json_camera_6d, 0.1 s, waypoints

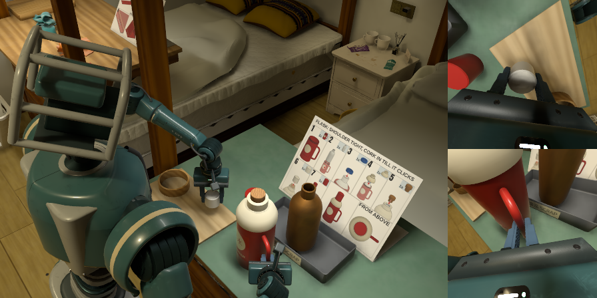R 124 313 1279, 4 -14 99, 100 2 -4, 12. L -39 166 1508, 1 78 62, -100 -3 6, 49. Base. Camera 1156, 0 -78 -63
{"right": {"position": [0.124, 0.313, 1.279], "rotation": [0.015, -0.990, -0.143, 0.999, 0.021, -0.037], "gripper": 0.012}, "left": {"position": [-0.039, 0.166, 1.508], "rotation": [-0.067, 0.623, -0.779, -0.998, -0.030, 0.061], "gripper": 0.049}, "base": [0.000, 0.000, 0.000]}

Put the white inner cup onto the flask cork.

{"right": {"position": [0.124, 0.312, 1.279], "rotation": [0.020, -0.988, -0.152, 0.999, 0.027, -0.043], "gripper": 0.000}, "left": {"position": [-0.029, 0.149, 1.481], "rotation": [-0.058, 0.624, -0.780, -0.998, -0.025, 0.054], "gripper": 0.040}, "base": [0.000, 0.001, 0.000]}
